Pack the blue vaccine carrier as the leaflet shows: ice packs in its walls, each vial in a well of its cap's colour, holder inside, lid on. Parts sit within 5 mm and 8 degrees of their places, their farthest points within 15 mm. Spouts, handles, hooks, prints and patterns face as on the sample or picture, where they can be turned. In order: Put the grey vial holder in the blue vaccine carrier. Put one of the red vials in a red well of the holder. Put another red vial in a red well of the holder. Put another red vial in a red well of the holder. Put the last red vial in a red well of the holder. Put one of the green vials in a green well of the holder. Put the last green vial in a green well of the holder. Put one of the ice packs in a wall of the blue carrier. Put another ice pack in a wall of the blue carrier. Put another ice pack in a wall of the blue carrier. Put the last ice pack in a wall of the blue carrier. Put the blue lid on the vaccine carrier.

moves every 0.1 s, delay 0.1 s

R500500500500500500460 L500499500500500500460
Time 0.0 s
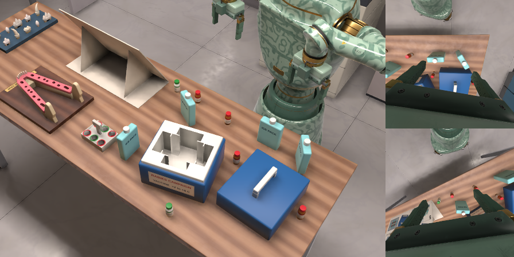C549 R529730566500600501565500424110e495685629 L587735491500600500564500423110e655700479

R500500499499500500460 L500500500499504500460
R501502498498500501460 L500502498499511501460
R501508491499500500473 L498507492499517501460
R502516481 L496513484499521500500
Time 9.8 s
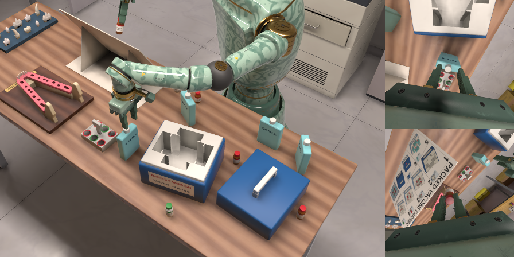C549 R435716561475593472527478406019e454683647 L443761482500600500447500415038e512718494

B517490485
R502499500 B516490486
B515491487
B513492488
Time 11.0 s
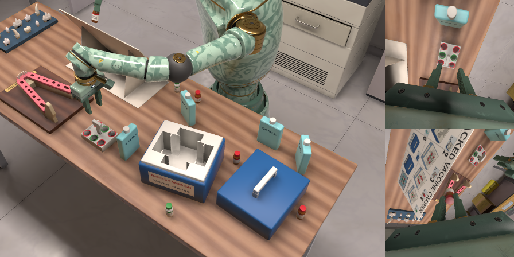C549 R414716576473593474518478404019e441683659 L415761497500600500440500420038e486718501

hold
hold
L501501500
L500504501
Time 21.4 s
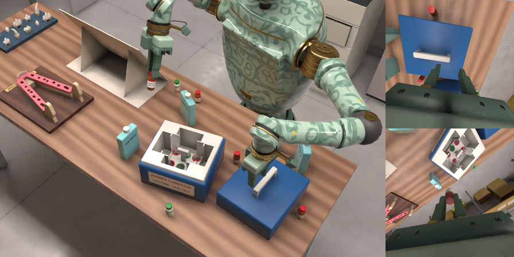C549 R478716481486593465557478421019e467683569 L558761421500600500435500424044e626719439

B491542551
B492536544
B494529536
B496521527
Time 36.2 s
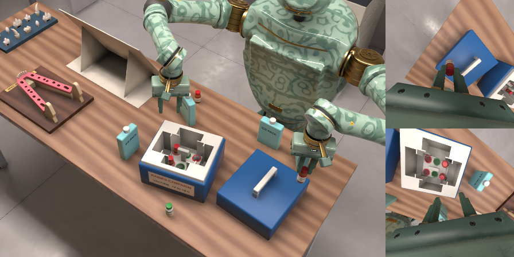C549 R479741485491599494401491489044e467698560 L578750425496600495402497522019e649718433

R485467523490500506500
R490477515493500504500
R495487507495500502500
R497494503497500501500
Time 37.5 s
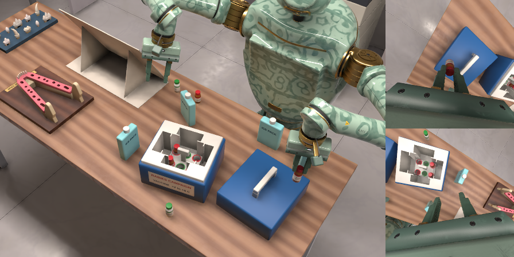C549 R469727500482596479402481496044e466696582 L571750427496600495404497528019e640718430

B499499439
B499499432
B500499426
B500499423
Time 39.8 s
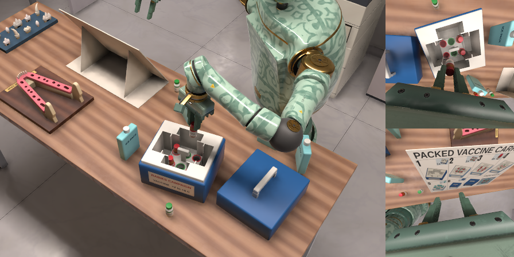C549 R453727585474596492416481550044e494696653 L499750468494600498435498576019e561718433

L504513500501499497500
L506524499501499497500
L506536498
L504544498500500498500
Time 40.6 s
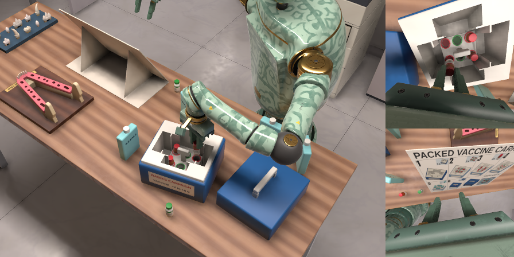C549 R453727585474596492416481550044e494696653 L502776467500600499434501575019e563734432

L500518500
L500516500
L500511500
L501505500
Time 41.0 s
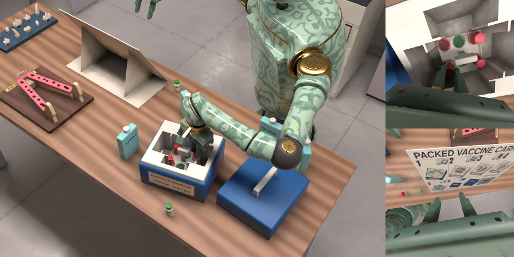C549 R453727585474596492416481550044e494696653 L502784467500600499434501575019e564738432

L501501501
hold
L500500500
hold
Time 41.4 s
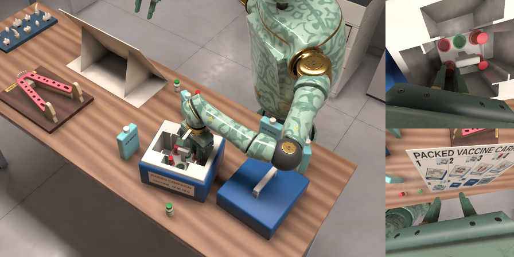C549 R453727585474596492416481550044e494696653 L502785467499600499434501575019e564738432

L501500500501500500510
R501501501 L501500500500500500506
R502503504501500499500
R505509512501500498500
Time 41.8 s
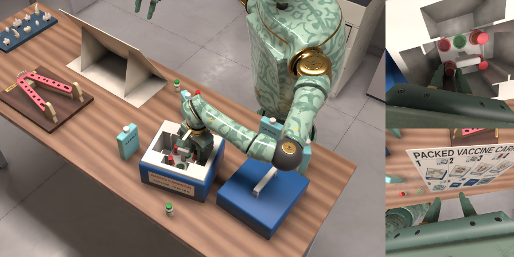C549 R453728585474596492415481550044e494697654 L502785467500600499434500575025e564738432

R508516521502499496500
R512527534503499493500 L500497501
R516535543504500491500 L500493501
R518538547504500490500 L501482500
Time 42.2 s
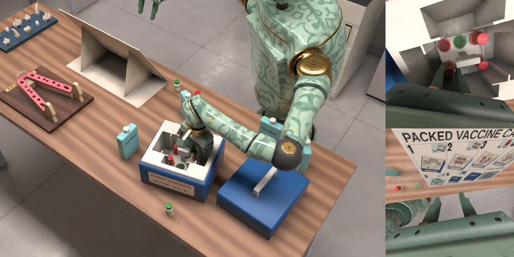C549 R457737596481598495414486549044e499703664 L502785467500600499434500575025e564738432

R518536545504500490500 L501471500
R514528534503500492500 L501467503500499500500
R509519523501499494500 L500469510500497500519
R505509512 L501475528500495500500
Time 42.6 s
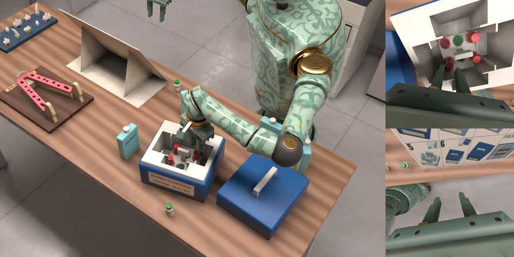C549 R463750612493600499413495548044e505710673 L502773468499600499433500574025e562730432

R503504506 L502482548500493500500
R501501502501500500500 L502490562500491500500
R500500501 L502495567501490499500
L502497569501489499500
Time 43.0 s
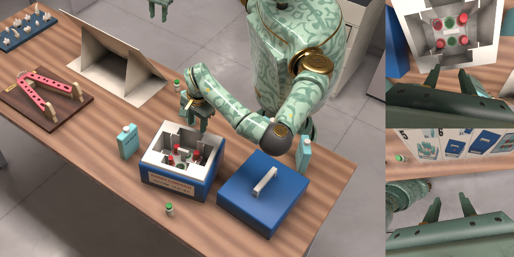C549 R464752615495600500412496547044e506710674 L502767489499600499425500566044e549723439

L502498570501488500500e458489537
L502500570500488500500e459491542
L502503570501488500500
L502508569501489500500
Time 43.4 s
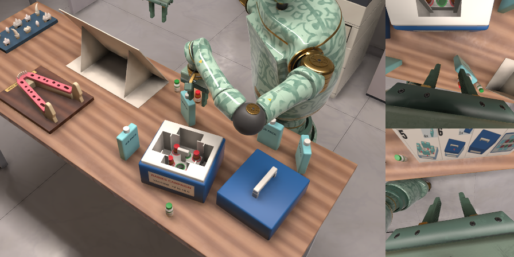C549 R464752615495600500412496547044e506710674 L502767518500600499415501552044e532718457

L503516566501489500500
L502528556501490500500
L501536543501491500500
L501536526501492501500
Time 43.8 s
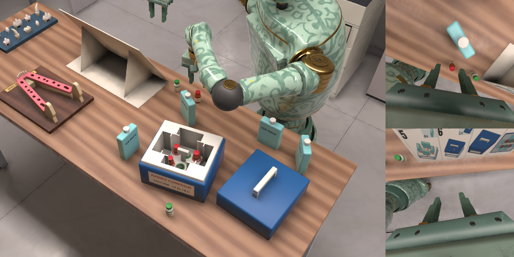C549 R464752615495600500412496547044e506710674 L503775543500600499408501539044e521721476

L500530512501494501500
L500519504e500519501
L500509501501499500500
hold
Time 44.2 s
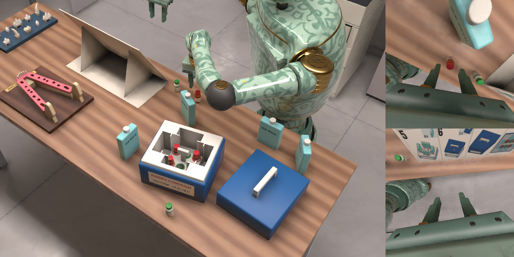C549 R464752615495600500412496547044e506710674 L503786548500600499405500532044e520728479

hold
hold
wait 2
L500502500
L500505500
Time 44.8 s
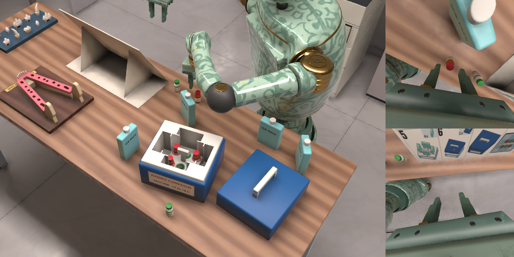C549 R464752615495600500412496548044e506710674 L503787548500600500405500532044e520729478

L500512500
L500516501501500501500
L500513500
L501506500
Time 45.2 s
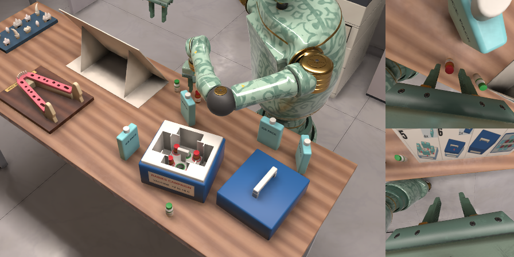C549 R464752615495600500412496547044e506710674 L503792548499600500405499532044e521733478

L501502500
hold
hold
L500499500500500500471
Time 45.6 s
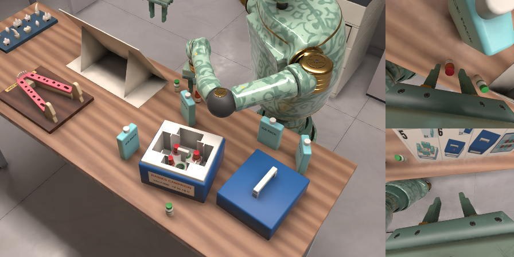C549 R464752615495600500412496547044e506710674 L503793548499600500405499532044e521734478

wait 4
L501500500500500500494
hold
hold
L500498500
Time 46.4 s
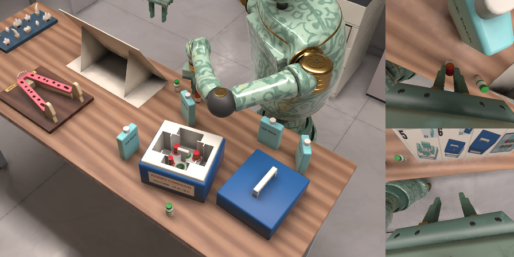C549 R464752615495600500412496547044e506710674 L503793548499600500405499532019e521734478

L500494499
L500483499500499500500
L501471499500498500500
L500455495500497500500
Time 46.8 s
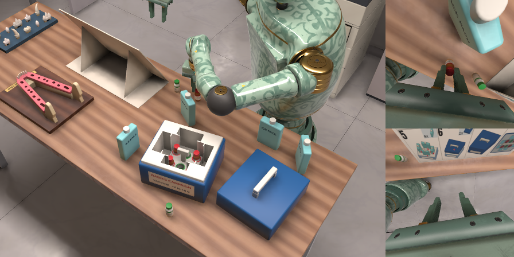C549 R464752615495600500412496547044e506710674 L503786548499600501405499531019e521728478

L500443489500496500500
L499441480499494499500
L499445471499494499500e515461478
L498455461500494501500
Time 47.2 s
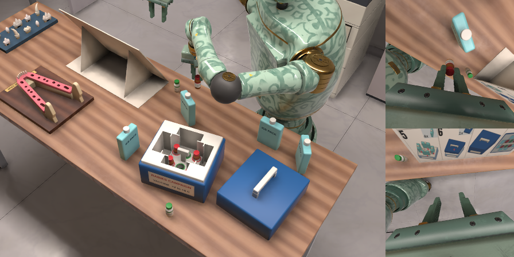C549 R464752615495600500412496547044e506710674 L502763540499600500403499523019e525710471

L497466452501493502500
L496478443501492503500
L495487436500492502500
L495495432499493501500
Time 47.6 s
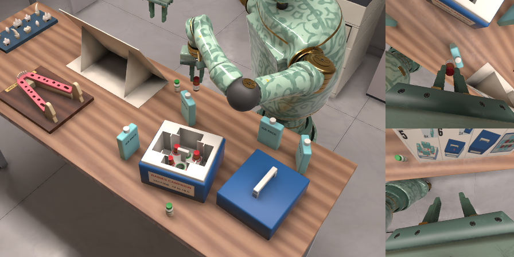C549 R464752615495600500412496547044e506710674 L501752517495600502401495513019e537706453

L496499432499493500500
L496501431498492500500
L496500431498492500500
L496501431499493499500
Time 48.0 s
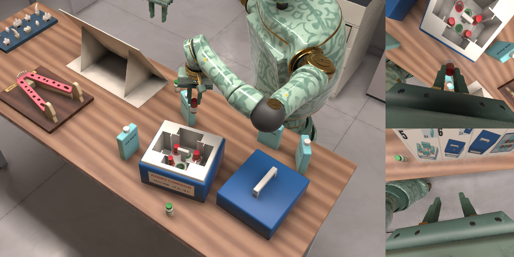C549 R464752615495600500412496547044e506710674 L499752489495600500400495502019e552709439

L496503431499493499500
L496506433499494499500
L497510439500494498500
L498513455500495497500
